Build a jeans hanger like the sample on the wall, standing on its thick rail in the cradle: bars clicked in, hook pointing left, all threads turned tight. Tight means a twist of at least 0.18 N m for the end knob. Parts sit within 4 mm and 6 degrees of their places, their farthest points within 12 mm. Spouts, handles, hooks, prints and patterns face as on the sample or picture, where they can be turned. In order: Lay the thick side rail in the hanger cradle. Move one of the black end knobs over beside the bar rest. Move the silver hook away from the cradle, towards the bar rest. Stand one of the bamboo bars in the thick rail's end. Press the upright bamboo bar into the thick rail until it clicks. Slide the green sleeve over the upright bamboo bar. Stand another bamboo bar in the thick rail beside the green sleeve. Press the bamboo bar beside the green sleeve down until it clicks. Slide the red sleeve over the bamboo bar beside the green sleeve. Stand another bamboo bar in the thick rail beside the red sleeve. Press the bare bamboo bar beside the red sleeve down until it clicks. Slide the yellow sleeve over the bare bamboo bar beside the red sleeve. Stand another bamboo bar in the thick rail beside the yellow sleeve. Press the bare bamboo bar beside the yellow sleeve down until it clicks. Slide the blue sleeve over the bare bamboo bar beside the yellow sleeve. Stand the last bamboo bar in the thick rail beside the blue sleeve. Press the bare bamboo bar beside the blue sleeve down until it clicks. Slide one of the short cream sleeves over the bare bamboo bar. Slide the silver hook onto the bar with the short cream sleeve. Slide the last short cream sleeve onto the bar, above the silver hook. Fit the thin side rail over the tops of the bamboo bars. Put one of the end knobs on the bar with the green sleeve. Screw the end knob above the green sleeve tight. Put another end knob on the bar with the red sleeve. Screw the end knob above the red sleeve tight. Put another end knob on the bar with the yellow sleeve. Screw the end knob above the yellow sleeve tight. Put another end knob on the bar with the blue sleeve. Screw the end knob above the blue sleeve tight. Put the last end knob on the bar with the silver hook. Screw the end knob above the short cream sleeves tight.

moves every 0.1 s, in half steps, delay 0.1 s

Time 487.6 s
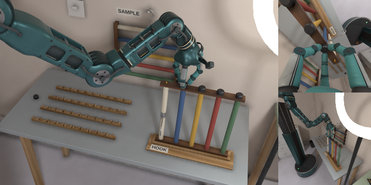C540 R546672472500600500401501483019t500482652i515509652m485509652e473640445

R499504503499582503500i493496497
R499504503500604500500m506497497
R499504503500610500500
R501504502498612501500
R501504502498614501500
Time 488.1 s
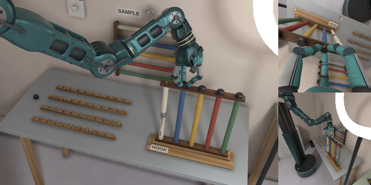C540 R546672473500600501422499562019t500482652i515508652m485509652e477632453

R500504500498612501500
R500502500498606501500
R499502498498568501500
R499502498498530501500
hold
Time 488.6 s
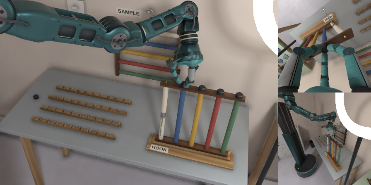C540 R546672473500600500480500598018t500482652i514508652m485509652e484617458

hold
R501492502t500503498i496498498m504498498
R501484502500492500500t500501499i499499499m501499499
R501486502500456500500t500499500i501501500m499501500
R500494500500416500500t500495501i506503501m495503501
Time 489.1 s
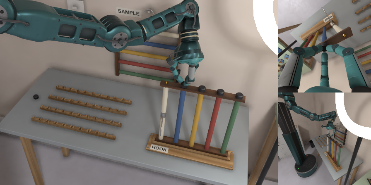C540 R546670473500600500477500597014t500484651i512507651m487507650e485617458

R497498499500394500500t500495501m495503501
R497498499502388499500i504502501m497502501
R499500498500388500500
R501502497500390500500
R501504497500390500500
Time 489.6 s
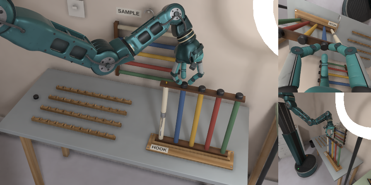C540 R546669473500600500408500539026t500479652i518510652m482510652e476634452

R501508497502396499500
R502506499501432497500
hold
R498500501500496500500
hold
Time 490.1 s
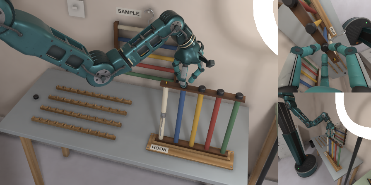C540 R546670473500600500402500481026t500479652i518510652m482510652e473640445

R500500500
Rt500502500i498499500m501499500
R499506498t500504500i496498500m503498500
R497512499t500504500
R497512499t500504500i496498500m503498500
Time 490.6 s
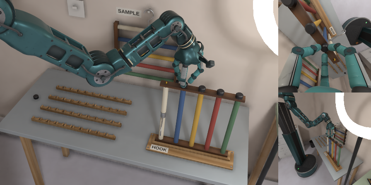C540 R546671473500600500402500481021t500481652i516509652m484509652e473640445

R500506500500508500500t500499500i501500500m503498500
R500504500501544502500t500503499i496498498m503498498
R499506503501584502500t500505498i493496497m506497497
R499506503498606501500i493496497
R499504503498610501500t500505498
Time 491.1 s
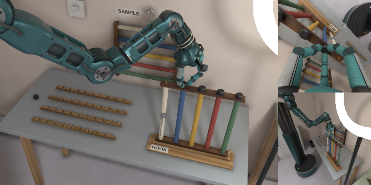C540 R546672472500600501404500528017t500483652i514508652m485508652e474637449

R501504502498612501500
R501504502498612501500
R500504500498614501500
R500504500498606501500
R499504498498570501500
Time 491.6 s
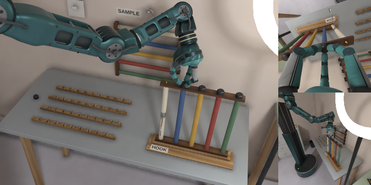C540 R546672473500600500468500595017t500483652i514508652m485508652e483620457

hold
hold
hold
R500492500t500502499i497498499m503498499
R501484502500494500500t500501500i500500501m501500500
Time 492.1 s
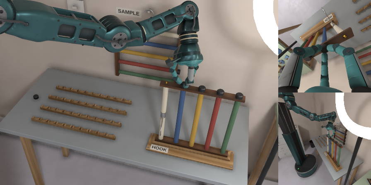C540 R546672472500600500481500598017t500483652i514508652m485508652e485617458

R501486502500456500500t500499500i502501500m499501500
R499494503500416500500t500495501i505503501m495503501
R497500499500394500500
R497498499502390499500t500497500i504502500
R498500496500390500500t500498500i502501500
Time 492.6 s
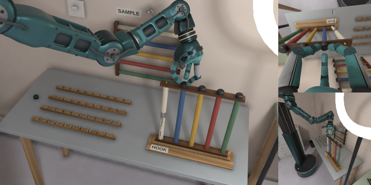C540 R546669473500600500430500571023t500480652i517510652m483510652e479628455

R501502497500388500500
R502506499500388500500
R502506499500396500500m499500500
R501504497501434497500
R499502498502474499500
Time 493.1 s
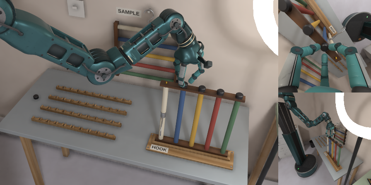C540 R546670472500600500402500483026t500478652i518510652m482511652e473639445

hold
hold
R500508500500500500500t500502500i498499500m502499500
R500512500t500505500i496498500m504498500
R497512499
